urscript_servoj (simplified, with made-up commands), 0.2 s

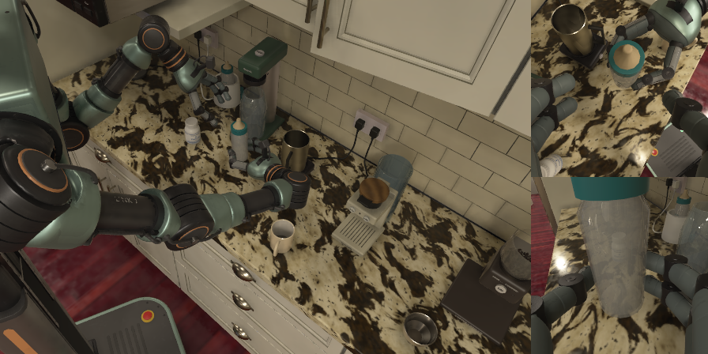R joints 35 -13 37 66 -85 -17, 522 115 1005, -17 96 -24, 99 17 0, 37, tips 0 -27 145, 12 27 147, -12 26 146. L joints 3 3 132 24 -102 64, 478 163 1124, 49 -35 -80, -62 -78 -3, 76, tips 0 47 146, 12 -46 146, -12 -46 147. Torso joints 880. Camera 184 -630 1830, 32 57 -75, 90 -44 5
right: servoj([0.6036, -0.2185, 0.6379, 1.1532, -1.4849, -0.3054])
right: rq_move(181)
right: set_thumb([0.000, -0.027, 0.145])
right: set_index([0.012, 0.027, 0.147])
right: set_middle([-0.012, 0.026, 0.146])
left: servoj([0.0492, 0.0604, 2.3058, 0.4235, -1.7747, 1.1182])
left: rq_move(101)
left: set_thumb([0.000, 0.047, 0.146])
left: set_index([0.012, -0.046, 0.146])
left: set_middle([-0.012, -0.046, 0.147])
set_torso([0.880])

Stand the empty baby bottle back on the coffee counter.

right: servoj([0.5999, -0.2191, 0.6446, 1.1521, -1.4865, -0.3029])
right: rq_move(211)
right: set_thumb([0.000, -0.010, 0.140])
right: set_index([0.012, 0.012, 0.143])
right: set_middle([-0.012, 0.013, 0.143])
left: servoj([0.0876, 0.0386, 2.2906, 0.4318, -1.8332, 1.1156])
left: rq_move(100)
left: set_thumb([0.000, 0.048, 0.145])
